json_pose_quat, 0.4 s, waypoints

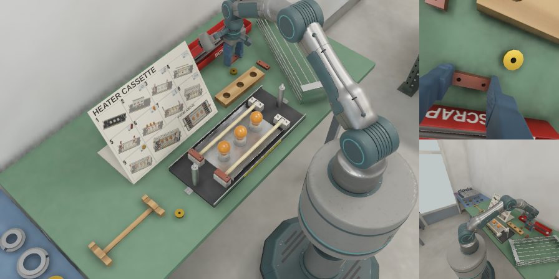R 705 -141 15, 0 11 -99, 0 99 11, 55. Base. Camera -171 858 1347, 41 -41 -82, -72 -69 -2
{"arm": {"position": [0.705, -0.141, 0.015], "rotation": [0.002, -0.002, 0.998, 0.057], "gripper": 0.055}, "base": [0.000, 0.000, 0.000]}

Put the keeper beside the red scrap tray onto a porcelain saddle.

{"arm": {"position": [0.704, -0.141, 0.028], "gripper": 0.045}}
